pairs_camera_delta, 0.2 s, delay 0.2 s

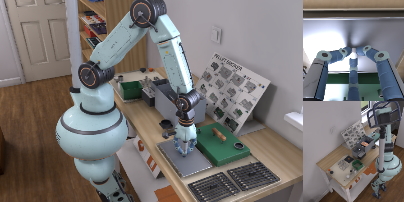R 137 214 1138, 1 87 50, 11 -50 86, 11, tips 0 -13 146, 12 7 146, -12 7 146. Base. Camera 786, -1 -87 -50

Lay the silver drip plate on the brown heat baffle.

position x=-2 y=-65 z=-37 grip=+9 thumb thumb_x=+0 thumb_y=+25 thumb_z=-16 index index_x=-30 index_y=-18 index_z=-25 middle middle_x=+30 middle_y=-18 middle_z=-25 | base forward=+0 left=+0 turn_left=+0.0
